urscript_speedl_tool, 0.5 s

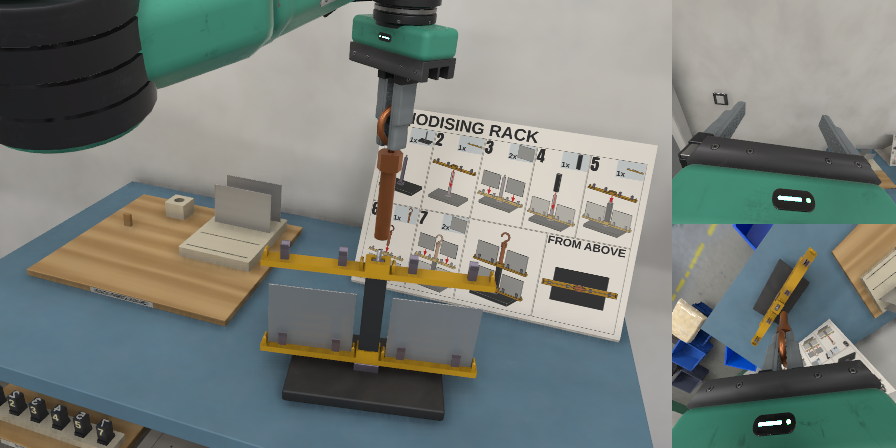R 75 202 612, 1 100 0, -61 1 79, 8. L -1192 -215 822, 41 7 91, 91 1 -42, 110. Base. Camera 529, 3 46 89, 100 -7 0

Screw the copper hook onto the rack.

speedl(in_tool([0.004, 0.003, -0.001, 0.00, 0.00, 0.00]), a=5) # right
rq_move(252) # right
speedl(in_tool([0.000, 0.000, 0.000, 0.00, 0.00, 0.00]), a=5) # left
rq_move(0) # left
set_base([0.000, 0.000, 0.000])
